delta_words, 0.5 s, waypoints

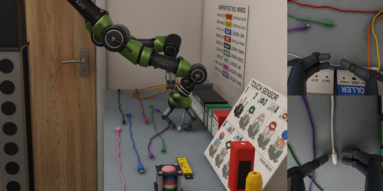R 152 521 1602, 4 100 0, 99 -4 -14, 27, tips 0 -23 130, 12 22 130, -12 21 131. L 130 444 1993, 0 100 0, -9 0 100, 21, tips 0 20 130, 12 -18 131, -12 -18 131. Base. Camera 527, 0 23 97, 100 -1 0

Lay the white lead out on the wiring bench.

R left 2 down 14 tipaway 0 close 16t500507500i500491500m500491500 L left 1 away 1 open 1t500500500i500500500m500500500 B500500500
